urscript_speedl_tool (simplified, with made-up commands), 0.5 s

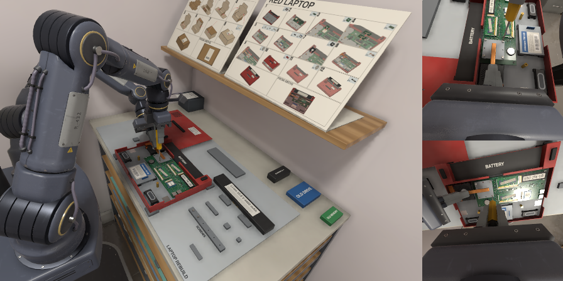R -142 476 703, 1 100 0, 54 0 -84, 16. L -176 571 789, 42 70 -58, -81 0 -59, 0. Base. Camera 620, 5 55 83, 100 -10 0

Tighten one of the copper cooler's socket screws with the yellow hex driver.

right: speedl(in_tool([-0.001, -0.004, 0.001, 0.01, 0.00, -2.23]), a=5)
right: rq_move(255)
left: speedl(in_tool([0.000, 0.000, 0.000, 0.00, 0.00, 0.00]), a=5)
left: rq_move(255)
set_base([0.000, 0.000, 0.000])
